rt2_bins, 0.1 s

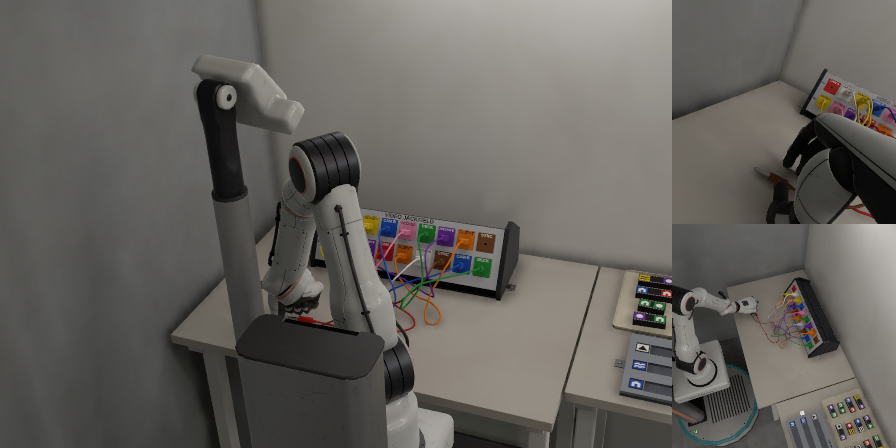R 427 380 20, 6 27 -96, 99 14 10, 13, tips 25 42 155, 25 91 157, 9 62 105, -14 57 94, -30 56 84. Base. Camera -960 -418 1178, 79 36 -50, 38 -92 -7

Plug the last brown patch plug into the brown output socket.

0 128 128 122 128 127 129 231 128 128 128 128 128 128 128 128 128 128 128 128 128 128 128 128 128 128
